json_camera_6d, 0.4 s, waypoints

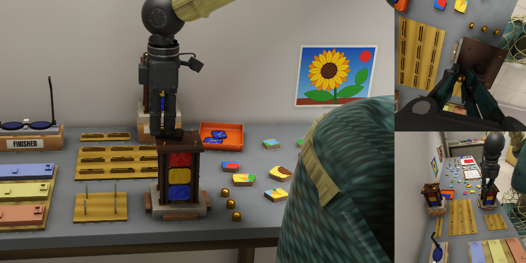R -73 -14 1162, -4 92 39, 13 40 -91, 16. Base. Camera 1426, 3 -92 -40
{"arm": {"position": [-0.073, -0.014, 1.162], "rotation": [0.991, -0.016, 0.131, 0.127, 0.396, -0.909], "gripper": 0.016}, "base": [0.000, 0.000, 0.000]}

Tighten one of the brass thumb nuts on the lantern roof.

{"arm": {"position": [-0.073, -0.015, 1.163], "rotation": [0.980, 0.107, -0.168, -0.197, 0.382, -0.903], "gripper": 0.027}, "base": [0.000, 0.000, 0.000]}
